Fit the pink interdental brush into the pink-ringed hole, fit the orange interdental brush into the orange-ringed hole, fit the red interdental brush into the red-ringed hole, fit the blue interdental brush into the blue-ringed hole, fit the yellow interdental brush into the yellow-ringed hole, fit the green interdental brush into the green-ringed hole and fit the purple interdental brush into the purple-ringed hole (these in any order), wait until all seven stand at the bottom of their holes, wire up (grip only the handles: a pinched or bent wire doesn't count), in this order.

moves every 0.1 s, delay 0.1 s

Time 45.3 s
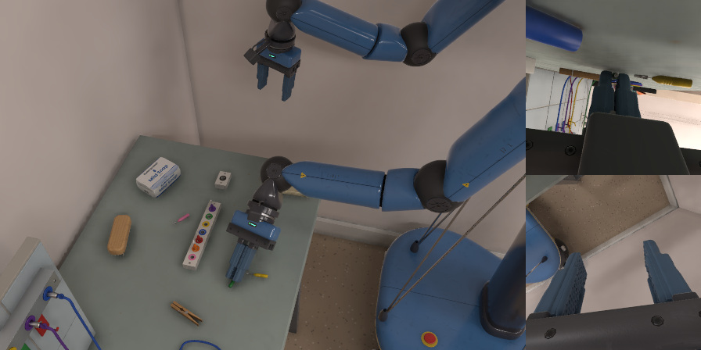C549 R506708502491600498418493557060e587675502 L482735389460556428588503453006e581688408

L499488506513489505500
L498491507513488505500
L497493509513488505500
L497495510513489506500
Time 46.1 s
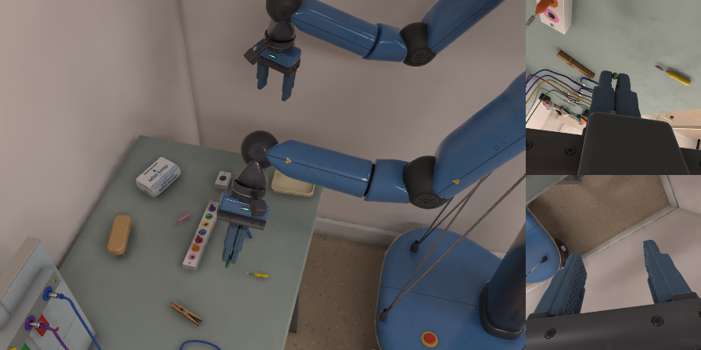C549 R506708502491600498418493557060e587675502 L481728396471577443595530493006e575685408

L496498514514489506500
L496498514514489506500
L497499515513489505500
L497499515513489505500
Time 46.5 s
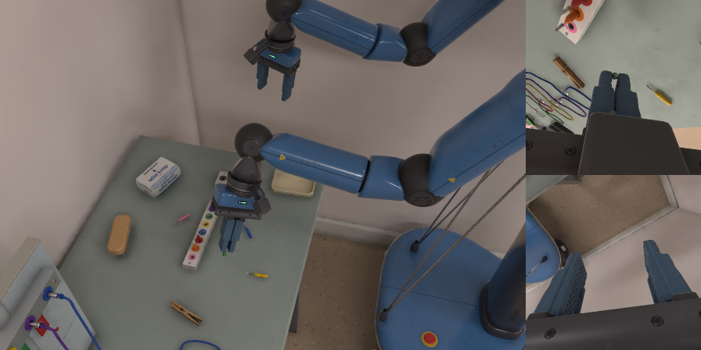C549 R506708502491600498418493557060e587675502 L479727402473585456591537516006e572683408

L496498515513489505500
L496498515513489505500
L496498515513489506500
L496498515513489506500
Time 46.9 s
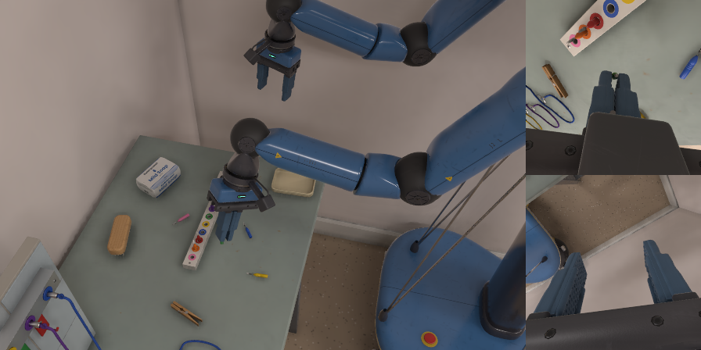C549 R506708502491600498418493557060e587675502 L477726409473591468584538539006e570682408

L497499515514489505500
L497499515514489505500
L497499514513489506500
L496499514513489506500
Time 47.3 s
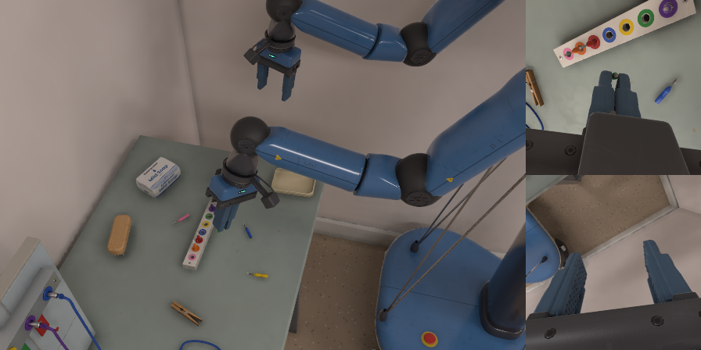C549 R506708502491600498418493557060e587675502 L476726415469594483572535560006e571683408

L496499513513489505500
L496499512513489505500
L497499512513489506500
L497500511513489506500
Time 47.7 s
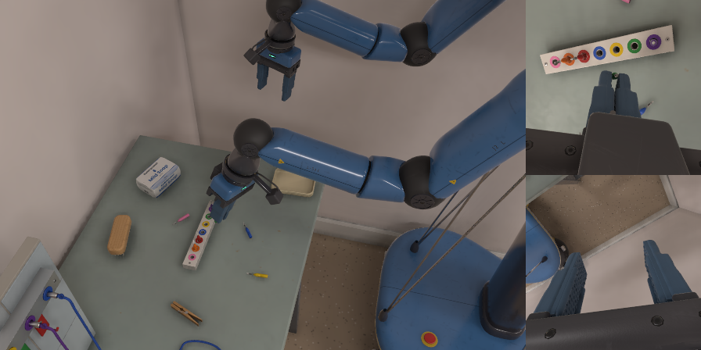C549 R506708502491600498418493557060e587675502 L474726421463593495557526578006e572684407

L497501509514489505500
L496502508514489505500
L495505507513489506500
L494508505513489506500
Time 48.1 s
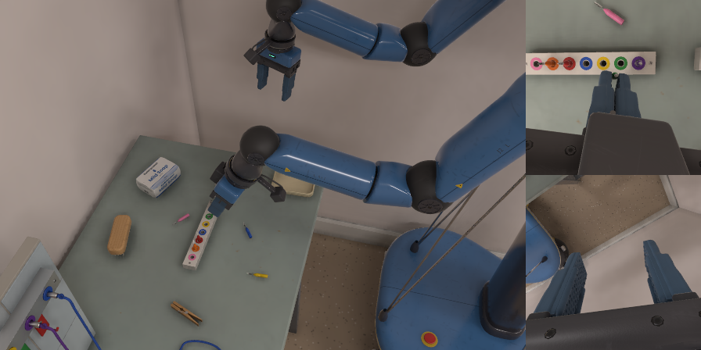C549 R506708502491600498418493557060e587675502 L472726426456589507541513590006e576685405

L494509504512490505500
L497505502507494503500
hold
hold
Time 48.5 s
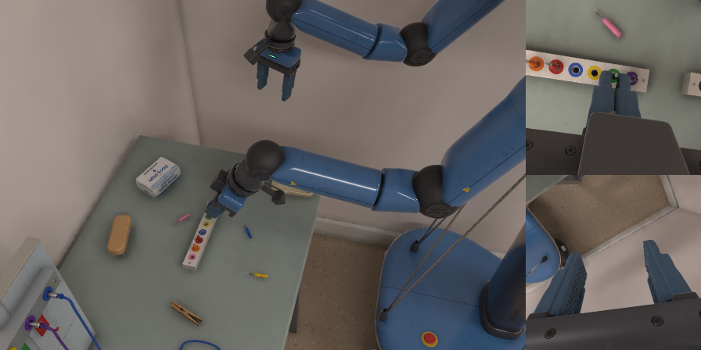C549 R506708502491600498418493557060e587675502 L470729428448584515527500596006e579687404

L500500500500500500500
hold
L500501500
L499504500
L499506500
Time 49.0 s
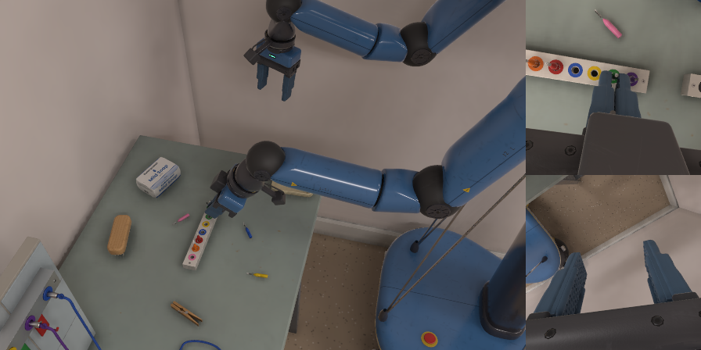C549 R506708502491600498418493557060e587675502 L470730428448584515527500596006e579687404

L500506500
L500506500
L501507500
L501507500
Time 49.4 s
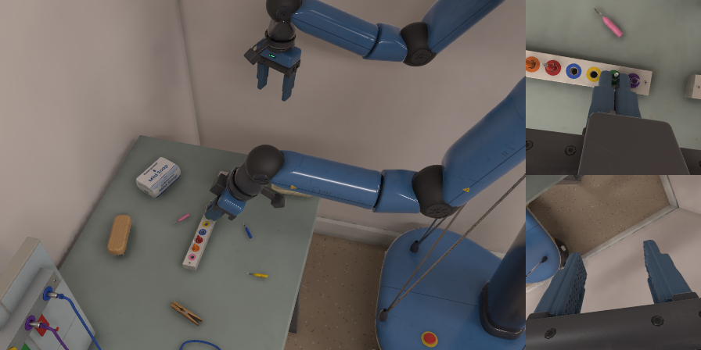C549 R506707502491600498418493557060e587675502 L470733428448584515527500596006e579687404

hold
L500500500
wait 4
L500499501
hold
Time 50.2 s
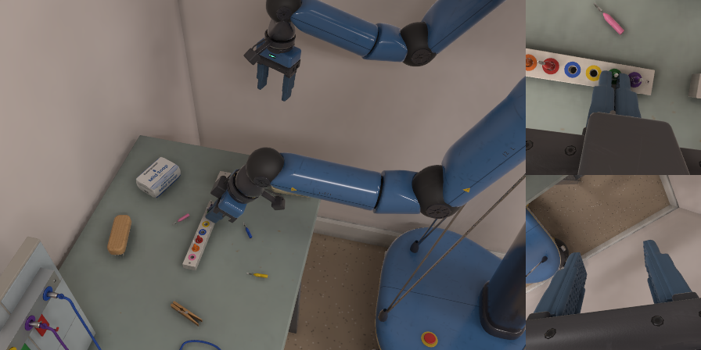C549 R506708502491600498418493557060e587675502 L470734428448584515527500596006e579687404

hold
L501500500500500501514
L501500500500500501507
L500500500500500500500
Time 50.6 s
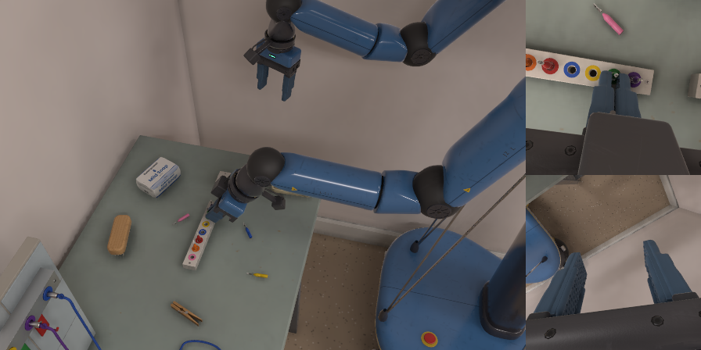C549 R506708502491600498418493557060e587675502 L470734428447584515527500596006e579687404

hold
hold
hold
hold
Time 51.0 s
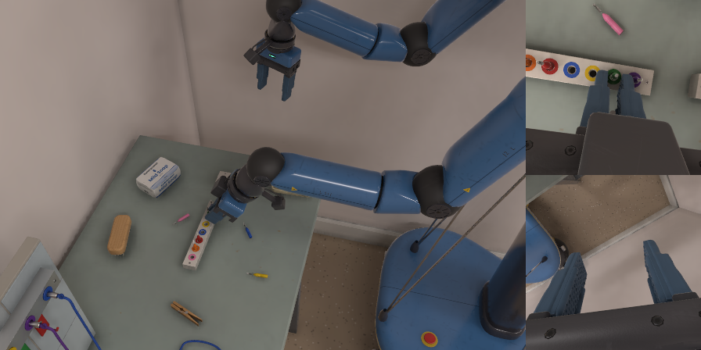C549 R506708502491600498418493557060e587675502 L470734428448584515527500596013e579687404

hold
L502498500500501500500
L507493498502507501500
L513488496503514503505
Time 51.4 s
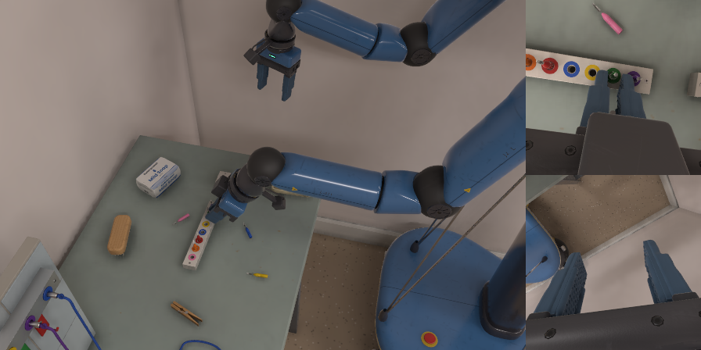C549 R506708502491600498418494557060e587675502 L470733428448584516529500596013e579687404

L517487493503516504500
L517488492503517504500
L517489492504517504500
L517491492504517503500
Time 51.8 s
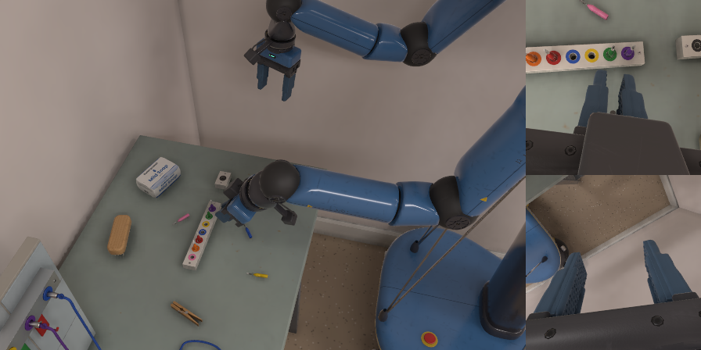C549 R506707502491600498418493557060e587675502 L478728425449579533552498585018e586690400

L517492491503517503500
L517492491503516504500
L516492492504516504500
L515495492504517504500
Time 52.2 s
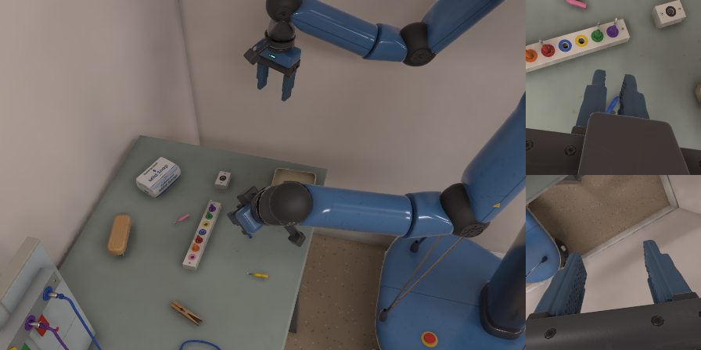C549 R506708502491600498418494557060e587675502 L485724421455575549572497570018e590691397

L512498494503517504500
L509501496503517503500
L505505499503517503500
L502508501503515503500
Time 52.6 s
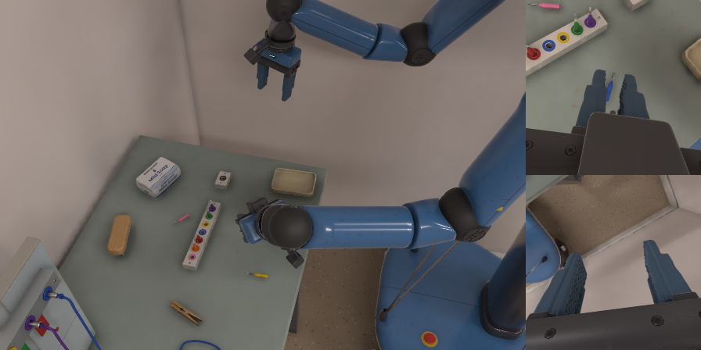C549 R506707502491600498418493557060e587675502 L490724418466569564588499548018e589691394

L501506501502509502500
L500502500501503501500
hold
hold
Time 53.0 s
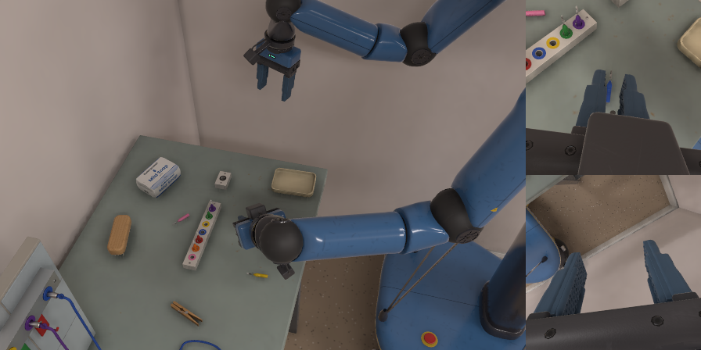C549 R506708502491600498418493557060e587675502 L490726419472567569593500538018e585690392

hold
R500505500e500505500 L500505500e500505500
R500512500e500512500 L500512500e500512500
R500516500e500517500 L500515500e500517500
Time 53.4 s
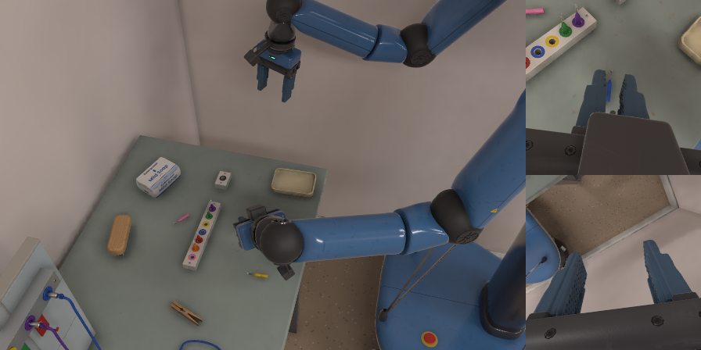C549 R506709502491600498418493557060e587676502 L490728419472567569593500538018e585690392

R500512500e500514500 L500513501e500514500
R500505500 Le500507500
hold
hold
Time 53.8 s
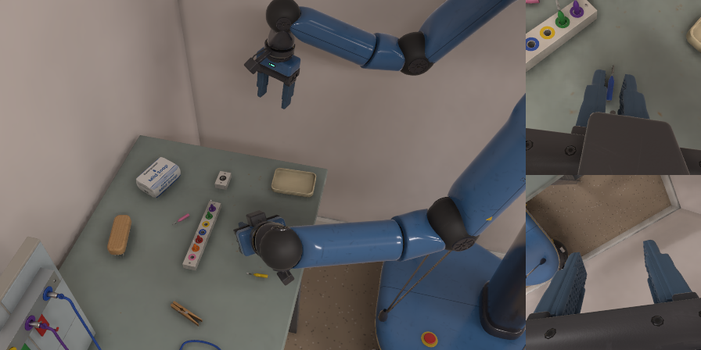C549 R506714502491600498418493557060e587682502 L490732419472567569593500538018e585696392

hold
hold
L499506503
L497512505
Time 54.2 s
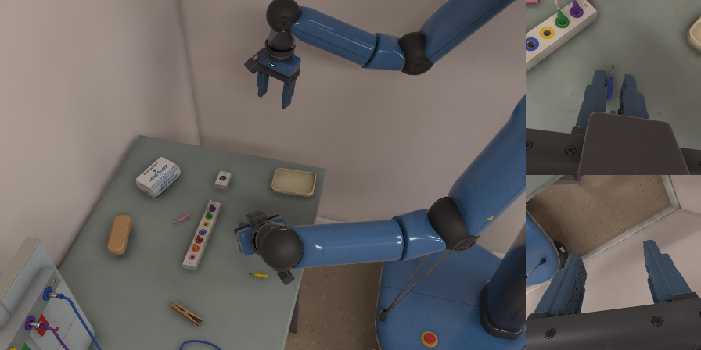C549 R506714502491600498418493557060e587681502 L490732419472567569593500538018e585696392

L497511505
L499508503
L500504501
hold
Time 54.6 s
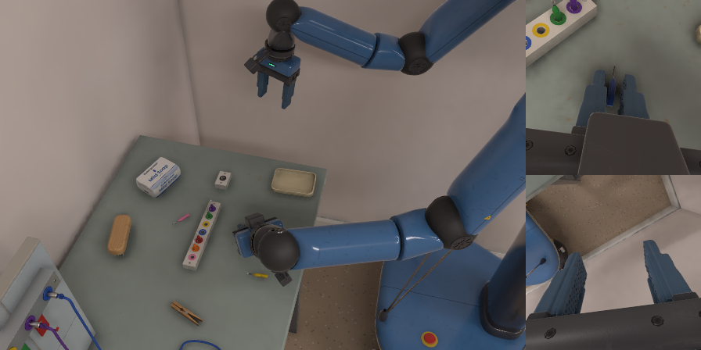C549 R506714502491600498418493557060e587681502 L489737421472567569593500538018e585696393

hold
L501500500500500500489
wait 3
L500501500
L500500500500500500497
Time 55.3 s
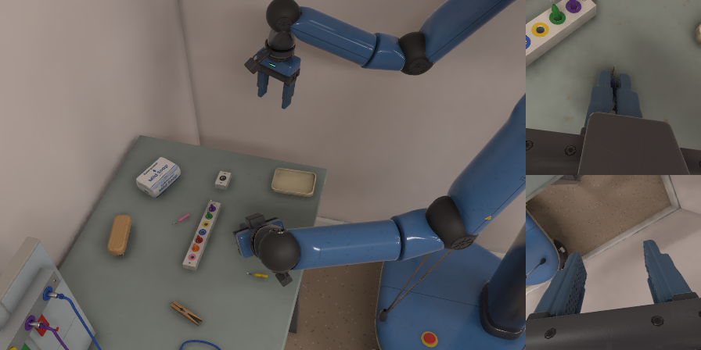C549 R506714502491600498418493557060e587681502 L489737421472567569592500538006e585696393

hold
hold
L500500500500500500507
hold
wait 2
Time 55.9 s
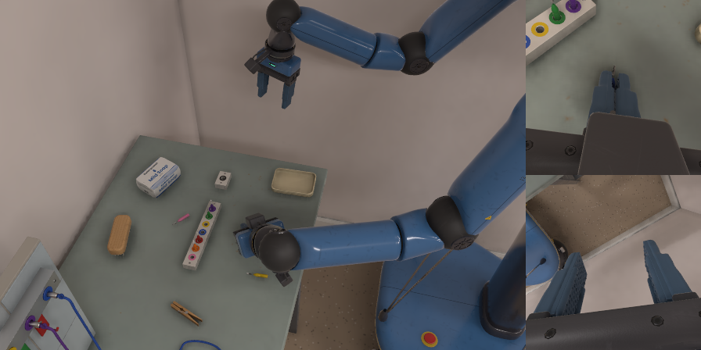C549 R506714502491600498418493557060e587681502 L489737421472566569593500538005e585696393

hold
hold
hold
L500496500500507500500
L500492501500514500500
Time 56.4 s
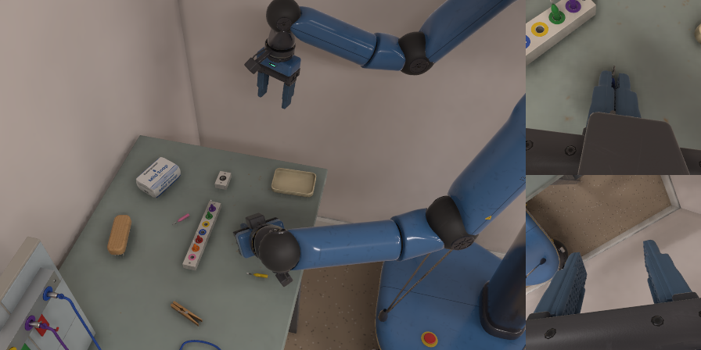C549 R506714502491600498418493557060e587681502 L490737421473567570593500537006e585696393

L502491502500516500500
L505494502499515500500
L505498503500515500500
L505501503500516500500
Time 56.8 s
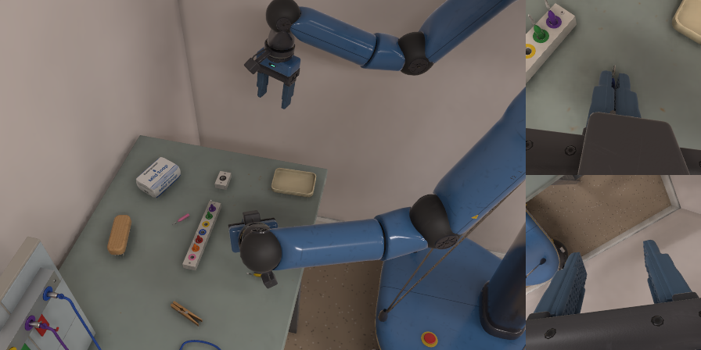C549 R506714502491600498418493557060e587681502 L491734422489567574599500514006e577692391

L504504502500516500500
L502507501500515500500
L500506500499509500500
L500504500
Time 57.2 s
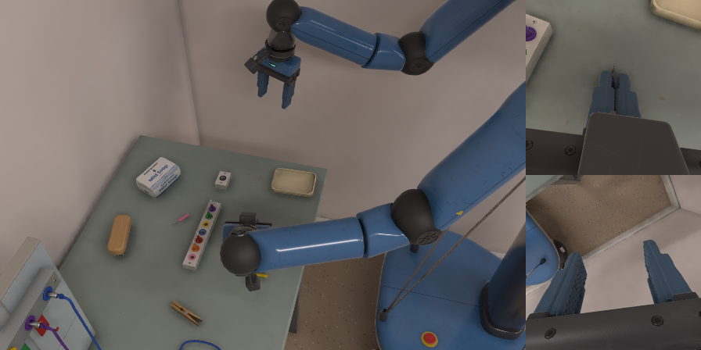C549 R506714502491600498418493557060e587681502 L492736423506566575600500491006e568687391

L501501500500500500500
L501500500
hold
hold
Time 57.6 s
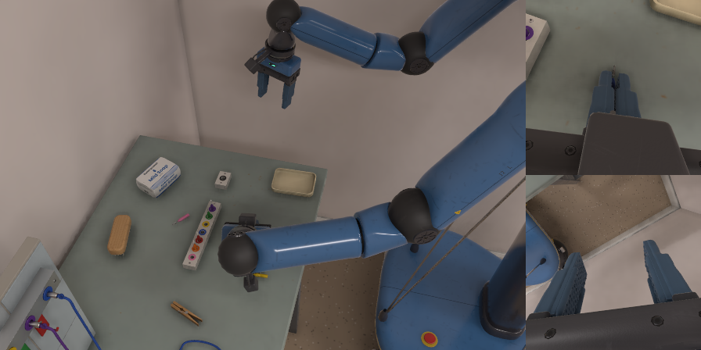C549 R506714502491600498418493557060e587681502 L492737423507567574600500490006e566687391

L500500500500500500514
L500500500500500500512
hold
hold
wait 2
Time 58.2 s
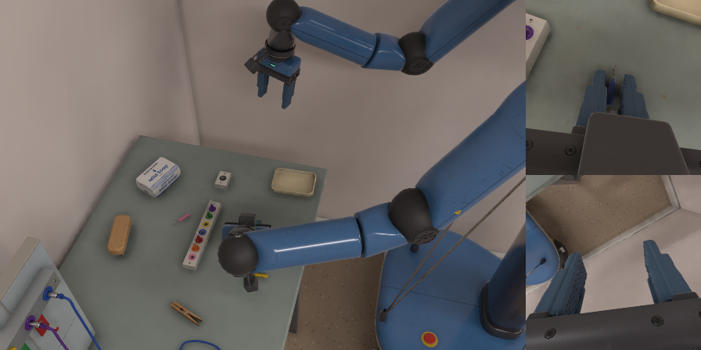C549 R506714502491600498418493557060e587681502 L492737422507567574600500490018e566687390

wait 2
L500496500492500501500
L500492500484500501500
L500492501482500501500
L500495501482500502500
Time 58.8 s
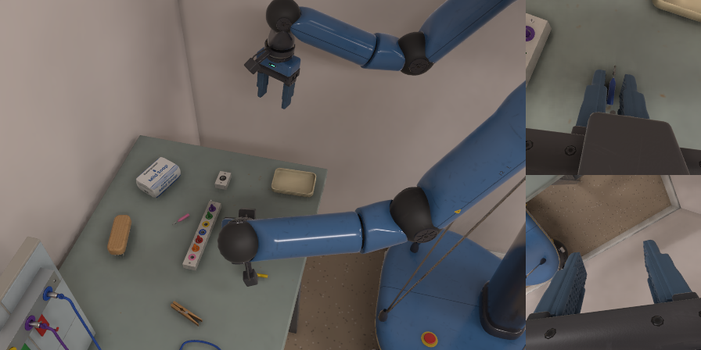C549 R506714501491600498418493557060e587681502 L492735422506575566600500490018e568688393

L500496500482500502500
L500497500482500502500
L500498500482500501500
L501499500482500501500
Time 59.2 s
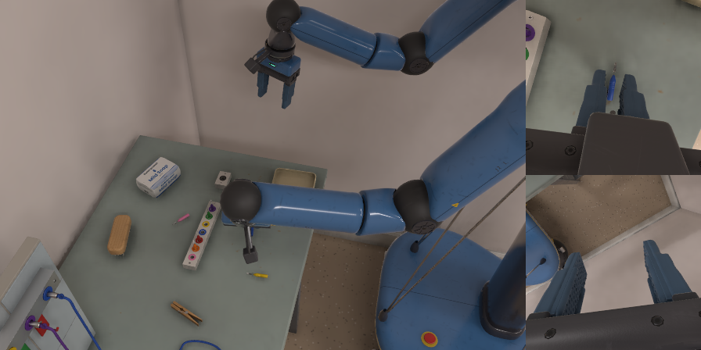C549 R506714502491600498418493557060e587681502 L492733423504590542600500491018e569689398

L500499500482500502500
L501499501482500502500
L500499501482500501500
L500499500482500501500
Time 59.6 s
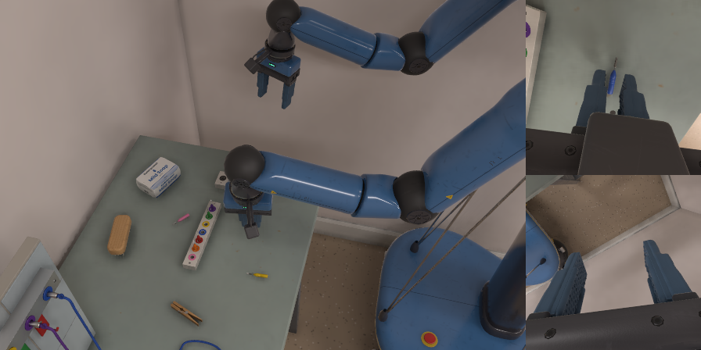C549 R506714502491600498418493557060e587681502 L492733423501599516600500491018e569689403

L500499500482500502500
L500499500482500502500
L500499500482500502500
L500499500482500502500
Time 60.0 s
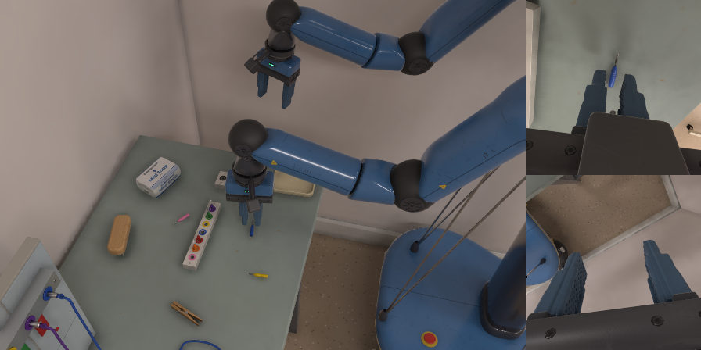C549 R506714502491600498418493557060e587681502 L492733423499599488600500491018e569688409

L501499500482500501500
L501499501482500501500
L500499501481500502500
L500499500481500502500
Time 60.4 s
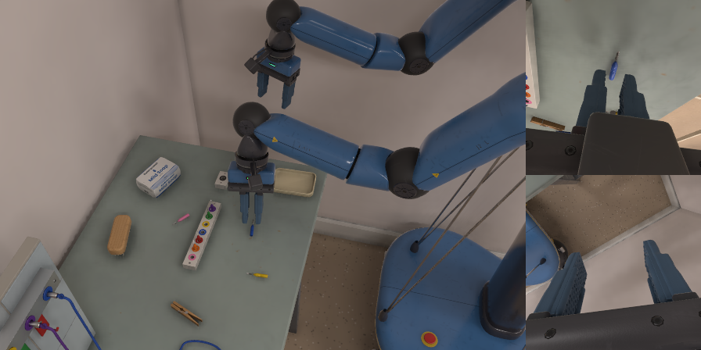C549 R506714502491600498418493557060e587681502 L492732423497592461600500491018e568686416

L500499500482500502500
L500499500483500502500
L500500500482500501500
L500499500482500501500
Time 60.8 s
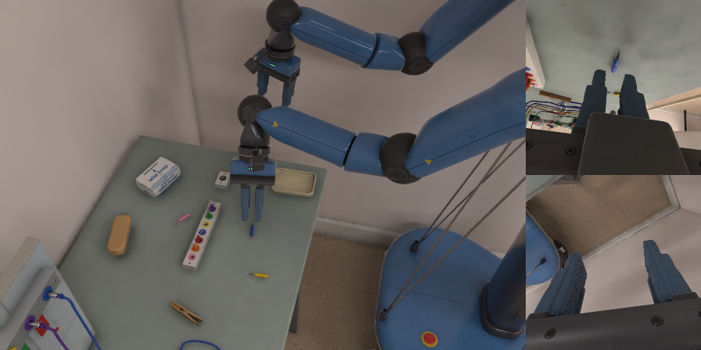C549 R506714502491600498418493557060e587681502 L492732423494578437600500491018e566683423

L501499500482500502500
L501499500483501502500
L500499501490501501500
hold
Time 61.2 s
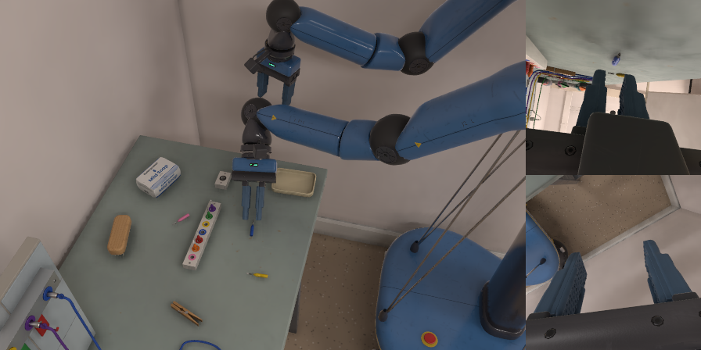C549 R506714502491600498418493557060e587681502 L492732423492557418600500491018e562677430

hold
hold
hold
L500506496
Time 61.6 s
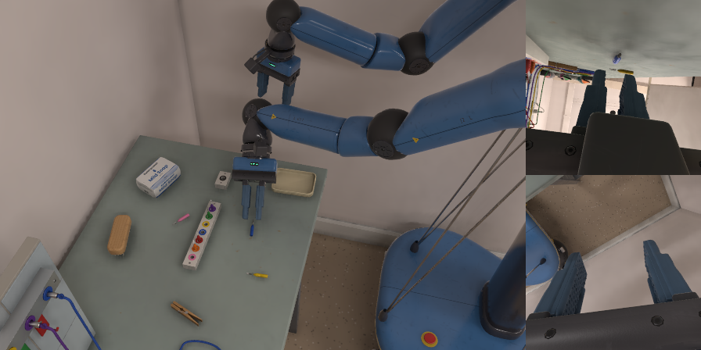C549 R506714502491600498418493557060e587681502 L492732423492555417600500490018e561676431

L500512492
L500511493
L500508496
L500504499
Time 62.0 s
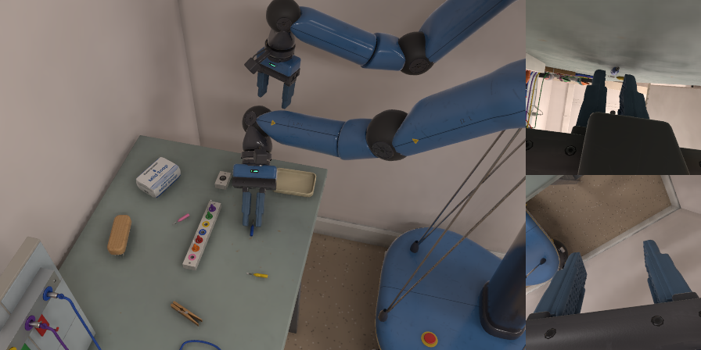C549 R506714502491600498418493557060e587681502 L492736421492555417600500490018e561676430

hold
L500501500500500500489
hold
hold
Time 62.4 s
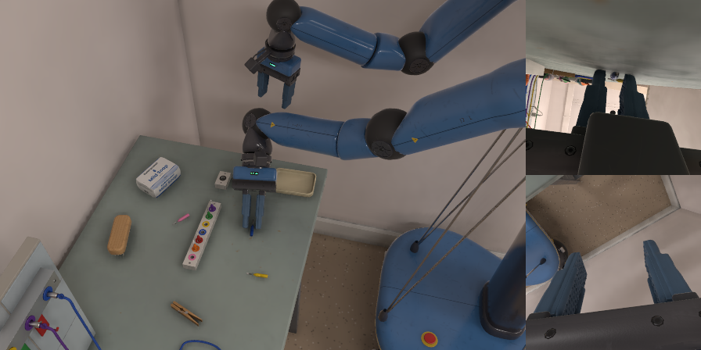C549 R506714502491600498418493557060e587681502 L492736420492555417600500491018e560675430

hold
hold
hold
L501501500500501500497
hold
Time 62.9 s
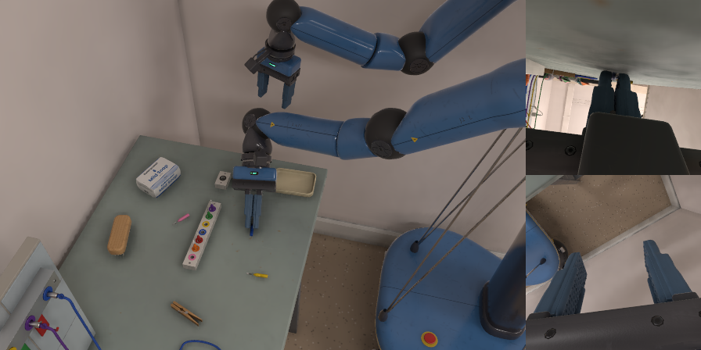C549 R506714502491600498418493557060e587681502 L492736420492555417600500491006e560675430

hold
L500492499506495503507
L499484499512491507500
L498483499513490509500
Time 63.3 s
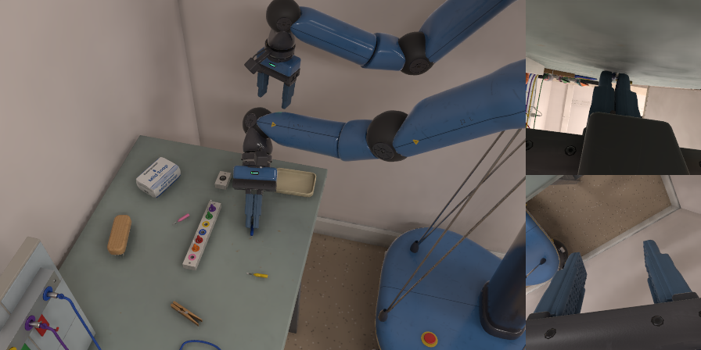C549 R506714502491600498418494557060e587681502 L492735420493558419600502493005e562677429

L497487499512490509500
L495491499512490509500
L494494499512490508500
L493496498513490508500
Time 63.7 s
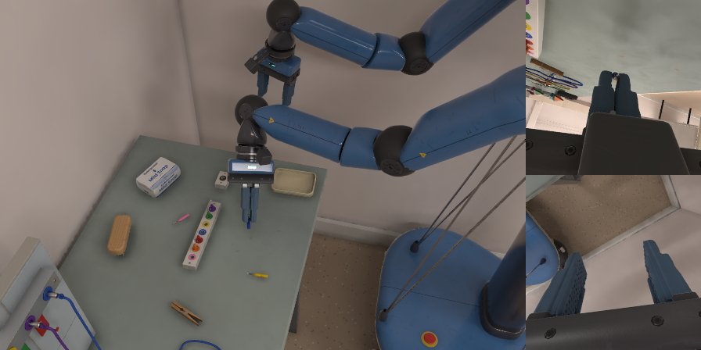C549 R506714501491600498418493557060e587681502 L490729420495572431598516510006e564681424

L492496498513490509500
L491497498513490509500
L491497498512490509500
L491498498512490509500
